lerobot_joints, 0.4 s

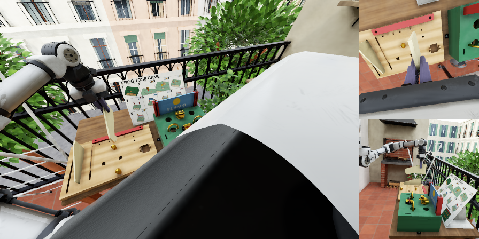R joints -42 106 78 95 67 96 -36, 729 -92 288, -5 -11 -99, -36 -92 12, 5. Torso joints 606. Base. Camera 227 -55 638, 49 -47 -73, -69 -72 0
{"j1.pos": -42.5, "j2.pos": 106.4, "j3.pos": 77.7, "j4.pos": 95.5, "j5.pos": 66.6, "j6.pos": 96.5, "j7.pos": -35.8, "grip.pos": 5, "t1.pos": 606.2, "forward.pos": 0.0, "left.pos": 0.0, "turn_left.pos": 0.0}

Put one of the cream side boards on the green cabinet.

{"j1.pos": -33.8, "j2.pos": 108.0, "j3.pos": 76.4, "j4.pos": 97.0, "j5.pos": 62.5, "j6.pos": 92.8, "j7.pos": -46.7, "grip.pos": 0, "t1.pos": 606.2, "forward.pos": 0.1, "left.pos": 0.0, "turn_left.pos": 0.0}
